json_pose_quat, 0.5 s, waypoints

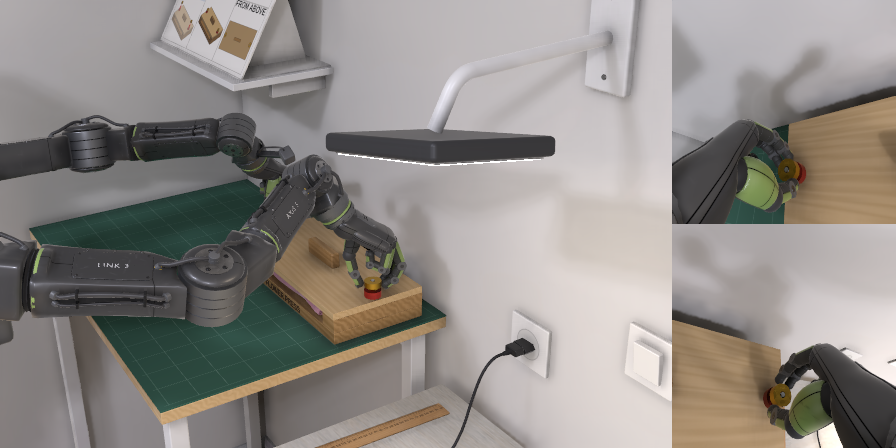R 674 -208 91, -1 1 -100, 91 -41 -1, 28, tips 16 25 124, 24 67 125, 6 69 125, -10 40 58, -22 40 53. L 673 126 91, -2 1 -100, -90 -44 1, 21, tips 15 -29 124, 24 -66 125, 6 -64 124, -10 -40 63, -21 -39 57. Base. Camera -64 -1379 805, 46 79 -40, 86 -51 -3
{"right": {"position": [0.674, -0.208, 0.091], "rotation": [0.005, -0.841, -0.541, 0.000], "gripper": 0.028, "thumb": [0.016, 0.025, 0.124], "index": [0.024, 0.067, 0.125], "middle": [0.006, 0.069, 0.125], "ring": [-0.010, 0.040, 0.058], "little": [-0.022, 0.040, 0.053]}, "left": {"position": [0.673, 0.126, 0.091], "rotation": [0.001, 0.848, -0.530, -0.009], "gripper": 0.021, "thumb": [0.015, -0.029, 0.124], "index": [0.024, -0.066, 0.125], "middle": [0.006, -0.064, 0.124], "ring": [-0.010, -0.040, 0.063], "little": [-0.021, -0.039, 0.057]}, "base": [0.000, 0.000, 0.000]}

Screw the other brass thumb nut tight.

{"right": {"position": [0.674, -0.209, 0.094], "rotation": [0.004, -0.490, -0.872, -0.007], "gripper": 0.032, "thumb": [0.016, 0.022, 0.124], "index": [0.024, 0.069, 0.125], "middle": [0.006, 0.070, 0.125], "ring": [-0.010, 0.039, 0.063], "little": [-0.021, 0.038, 0.056]}, "left": {"position": [0.672, 0.126, 0.090], "rotation": [0.005, 0.503, -0.864, -0.007], "gripper": 0.005, "thumb": [0.018, -0.054, 0.115], "index": [0.022, -0.051, 0.121], "middle": [0.006, -0.054, 0.120], "ring": [-0.010, -0.041, 0.058], "little": [-0.021, -0.039, 0.053]}}
